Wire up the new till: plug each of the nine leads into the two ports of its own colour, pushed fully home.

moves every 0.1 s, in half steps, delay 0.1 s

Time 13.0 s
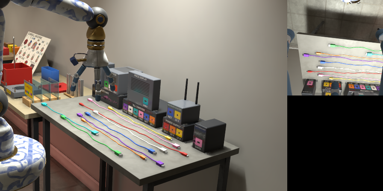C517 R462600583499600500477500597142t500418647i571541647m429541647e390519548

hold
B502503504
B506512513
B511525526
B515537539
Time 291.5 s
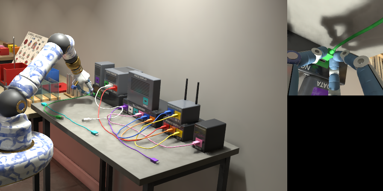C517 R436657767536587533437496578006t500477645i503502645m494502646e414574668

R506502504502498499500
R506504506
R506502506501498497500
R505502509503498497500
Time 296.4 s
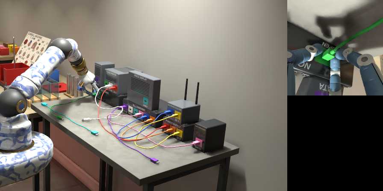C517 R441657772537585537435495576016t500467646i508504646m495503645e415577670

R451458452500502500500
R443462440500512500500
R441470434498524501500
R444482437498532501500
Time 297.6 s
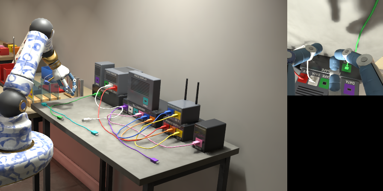C517 R416648737551586507492496600016t500467646i507503646m494502645e397558659

R492506448497538503500
R498506446499538503500
R500506445498538501500
R502506444498538501500
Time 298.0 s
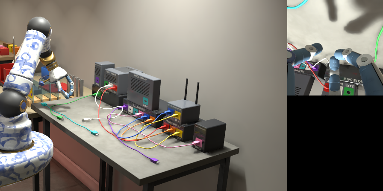C517 R415649725550586492520497598016t500467646i507503645m494502645e396557658

R503506444499538503500
R503506444499538503500
R503506444499538503500
R503506444499536503500
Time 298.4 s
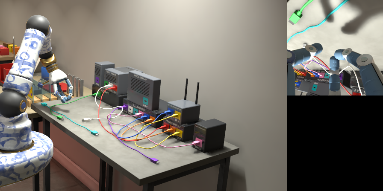C517 R415651712545587478547498588016t500467646i507503646m494502645e396555655

R501506442501536502500
R497506444501538502500
R498506446499538503500
R495508451499532503500
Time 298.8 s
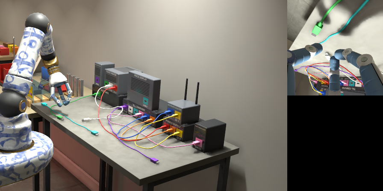C517 R415652701537587468567498574016t500467646i507503645m494502645e396553651

R492510460499526503500
R493516473498518501500
R497522486500510500500
R500516494500506500500
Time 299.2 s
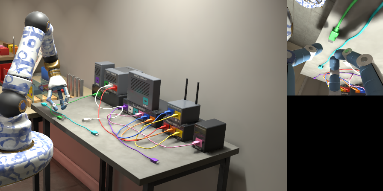C517 R413655692529587461581499559016t500467646i507503645m494502645e397552650

hold
hold
hold
R498502501500496500500
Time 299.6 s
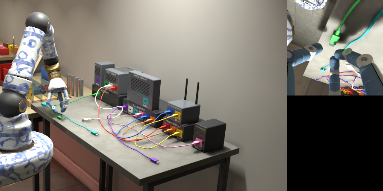C517 R413656691528587460582499557016t500467646i507503645m494502645e397552650

R497506503500494500500
R496508506500492500500
R496508508501490502500
R496506506501490502500
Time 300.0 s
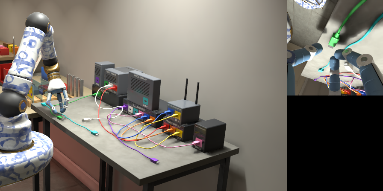C517 R412658692530587462579500561016t500467646i507503645m494502645e397552651

R496506506500490500500
R494508506500492500500
R496508506500492500500
R498508505500492500500
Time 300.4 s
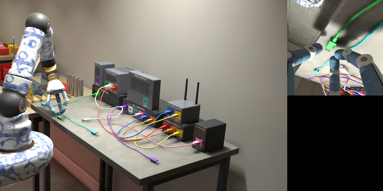C517 R411660694532588464575500566016t500467646i507503645m494502645e396553652

R498510505500494500500
R499510503
R500510500
R500510500
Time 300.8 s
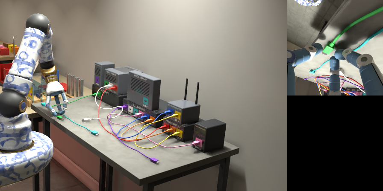C517 R411662695533587465573500569016t500467646i507503645m494502645e396554654

R500510500
R500506500
R499506498
R500506500
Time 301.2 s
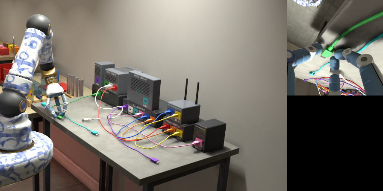C517 R411664695533588465573500569016t500467646i507503645m494502645e396555654

R502506499
R500506500
hold
R500500500
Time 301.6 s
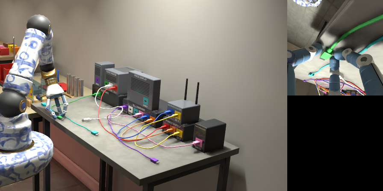C517 R411665695533587465573500569016t500467646i507503645m494502645e397555655

hold
Rt500500501
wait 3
R502502499t500503500i500501502m501501502
R504502499t500506500i498500502m502500502
R503504497i497499501m503500501
R503506497t500506500
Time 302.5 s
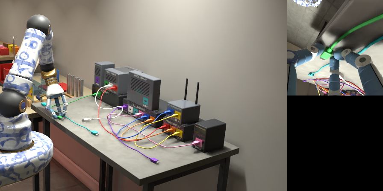C517 R411664694533588465573500569013t500471647i505502646m492503648e397555655

R503506497t500506499
Rt500506499
Rt500502499m505499497
R504502499t500517493i481489485m524488483
R504488501500498500500t500531483i466480465m539480462
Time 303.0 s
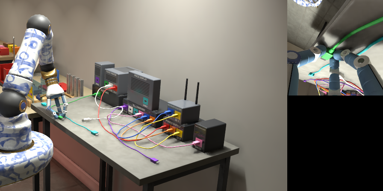C517 R411665694533588465573500569010t500474647i505502646m492503648e397555655

R503468503500494500500t500540473i459477447m545476444
R507456513500486500500t500534479i462479457m541478454
R513456525501476497500t500528484i467481467m536481464
R517462536501468497500t500527485i468482468m536481465
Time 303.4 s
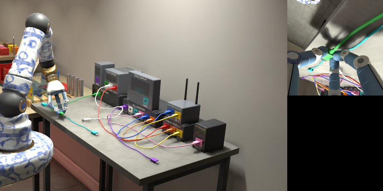C517 R413658696536588468567500574006t500477645i504502645m494502647e396552651

R514466540499464498500
R515472543500462500500
R514474546502462499500
R513476548501462497500
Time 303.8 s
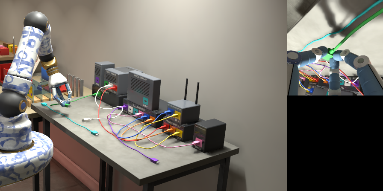C517 R417651706543588479544500590006t500477645i504502645m494502647e395551649

R511478549501462497500
R511480549502464499500
R513480548502464499500
R515482548502462499500
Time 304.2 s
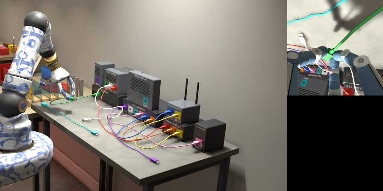C517 R419646717548588493518499598006t500477645i504502645m494502647e396551650

R517482547500462500500
R520484546500462500500
R524486544502462499500
R528486543502462499500t500531482i464480462m539479459
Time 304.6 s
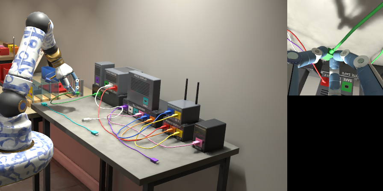C517 R423643728547588507489499599006t500477645i504502645m494502647e398552649

R530488542502462499500t500529484i466481465m537480462
R535490541502464499500
R539490539502464499500t500532480i463479458m540478455
R542492542502462499500t500535477i461478452m543477449
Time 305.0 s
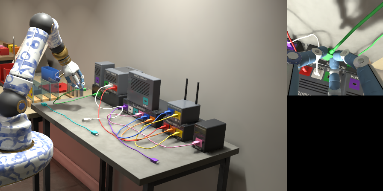C517 R431640738544588520462498592006t500477645i504502645m494502647e403553649

R548494545502462499500t500537475i460477449m543477445
R551496543502470499500e547522507
R551498542501478502500
R544500535500486500500
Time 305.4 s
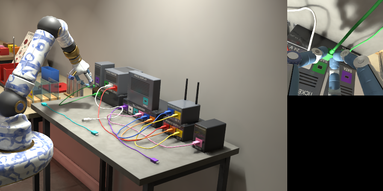C517 R441639748537588531440497580005t500478645i503502645m495502647e413558651

R532500525
R517500511502500499500t500535478i461478453m542477450
Rt500530482i465480462m539479459
R500500500t500526486i468481468m536481465
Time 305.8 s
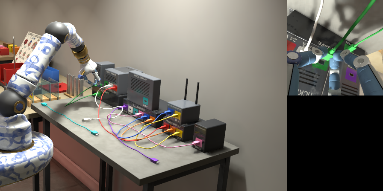C517 R447640752535588533437496577005t500478645i503502645m494502647e415561653

hold
hold
R501498504502500499500
R504498505t500527485
R505500507501500497500
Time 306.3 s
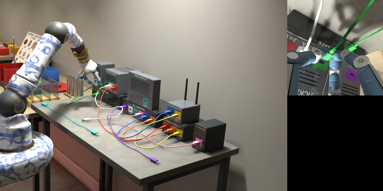C517 R447640753536587534437496577006t500477645i504502645m494502647e415561653

R505500507503500497500
R505500507
R504498505502500499500
R505500507501500497500
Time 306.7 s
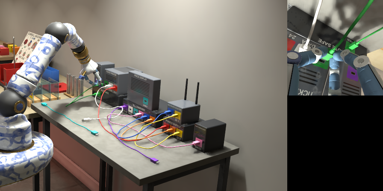C517 R448640754537586535437496577006t500477645i504502645m494502647e415561654

R505500507503500497500
R506500506
R508498506
R508500506
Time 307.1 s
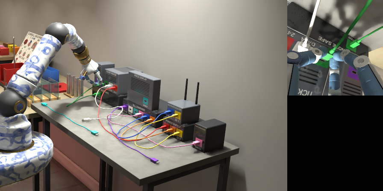C517 R449640756538585536437496577006t500477645i504502645m494502647e416562655

R508500506
R508500506
R509500507
R509500507t500531482i464480461m539479458
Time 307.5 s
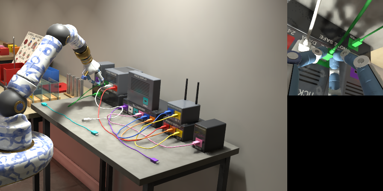C517 R451640757538585536437496577006t500477645i504502645m495502647e416563656

R512500509t500534479i461478455m541478452
R512500509t500537475i459477449m543477445
R500500500
hold
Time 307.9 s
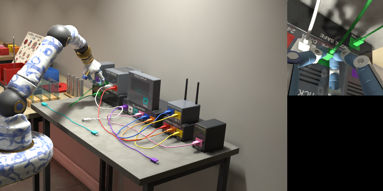C517 R452640758538585536437496578005t500478645i503502645m495502647e417564656

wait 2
R500500500
hold
Rt500534478i461478454m542477450
R505500502t500529483i465480463m538479460
R510502505t500526486i468481468m536481465
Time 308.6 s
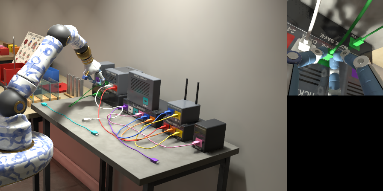C517 R452640758538585536437496577006t500478645i503502645m494502647e417564656

R513502508t500528484i466480465m537480462
R516502509t500532480i463479458m540478455
R519502510t500535477i460478452m542477449
R515502507t500536475i459477449m543477445
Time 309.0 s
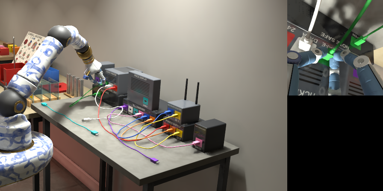C517 R453640758538585536437496577005t500478645i504502645m495502647e417565657

hold
R513504506
R506504504t500536476
R501504502
hold
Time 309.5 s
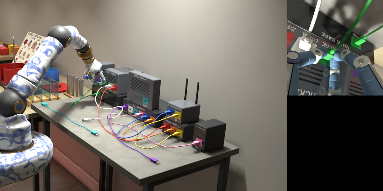C517 R453640758538585536437496578005t500478644i503502645m495502647e417565657

hold
Rt500520489i470482470m534482467
Rt500485499i500500499m502500497
Rt500478498
Rt500478498i500501499
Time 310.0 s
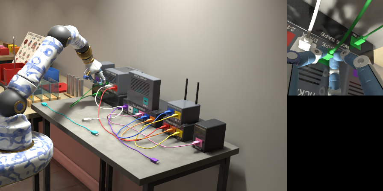C517 R452640759538585536437496577010t500472644i505501645m494501646e417565657

Rt500488500
Rt500500504
hold
R503500497
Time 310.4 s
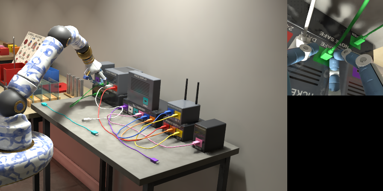C517 R453640759538585536437496577018t500463644i506502645m493502645e417565657

hold
Rt500499502
hold
Rt500499502
R501498497
R492488490t500500502
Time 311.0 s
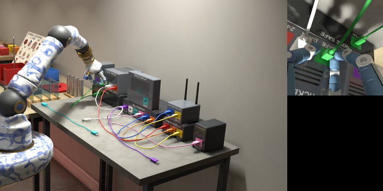C517 R453640759538585536437496577018t500464648i506503645m493503645e417565657

R480474479
R465462461
R459460444
R472468421498508501500
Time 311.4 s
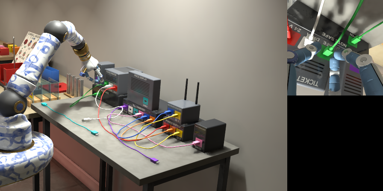C517 R447633751539585536437495577018t500464649i507503645m493503645e412556649

R493482401498516501500
R517494397498522501500
R536504396496526501500
R547510399496528501500
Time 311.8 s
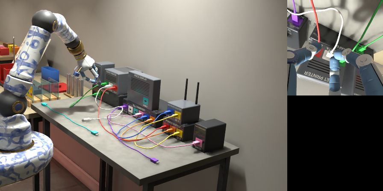C517 R449631729543585530449496586017t500464649i507503645m493503645e405547635

R548510401496530501500
R548512401496530501500
R550512402498528501500
R550510402498528501500
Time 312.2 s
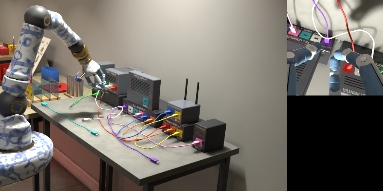C517 R460633707548586519468497595017t500464649i507503645m493503645e400543627

R548510401496530501500
R548512402496530501500
R548512402498528501500
R548510402499528503500
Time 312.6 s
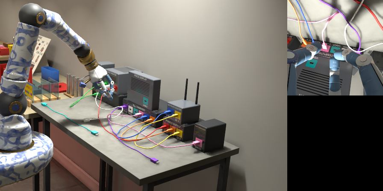C517 R471636685550586507490498599017t500464649i507503645m493503645e398542621

R548510402498528501500
R548510402498528501500
R548510402498530501500
R548510402498530501500
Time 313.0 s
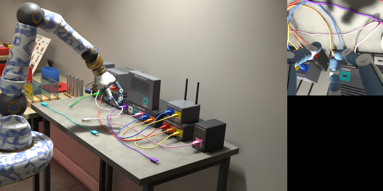C517 R482638663550587496511498599017t500464649i507503645m493503645e398541618

R550510402498528501500
R550510402498528501500
R549510404498528501500
R549510404498528501500
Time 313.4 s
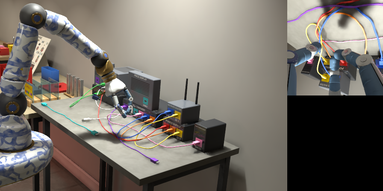C517 R493640641547587485532499595017t500464649i507503645m493503645e402542616

R548510402498528501500
R551512404498528501500e541512485
R552516405500528500500
R557522408500528500500
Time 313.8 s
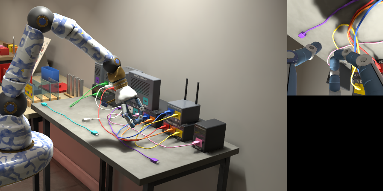C517 R504643620541588475551500586017t500464649i507503645m493503645e411544613

R558528412500526500500
R559534414500524500500
R559534415499524498500
R551534429499520498500
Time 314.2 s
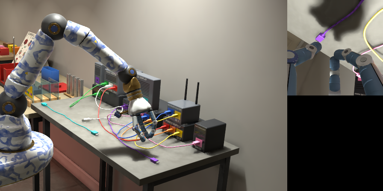C517 R516650600535588468567500574017t500464649i507503645m493503645e425551611

R540536446499516498500
R525536468499510498500
R511534488
R501520497
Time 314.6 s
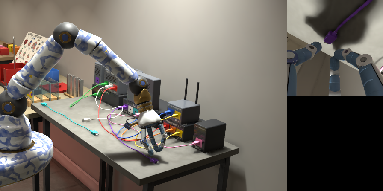C517 R522658592533588465573500569017t500464649i507503645m493503645e433557610

hold
hold
hold
R498502501500502500500
R495504504500506500500
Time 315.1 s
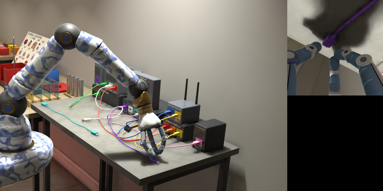C517 R522659592533587465573500569017t500464649i507503645m493503645e433557610

R493506505500508500500
R492506503500508500500
R492506503
R496508501500502500500
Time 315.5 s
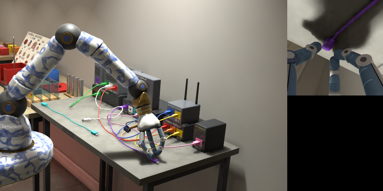C517 R520661592531587463576500565017t500464649i507503645m493503645e434557612

R500510500
R500510500
R500510500
R500508500
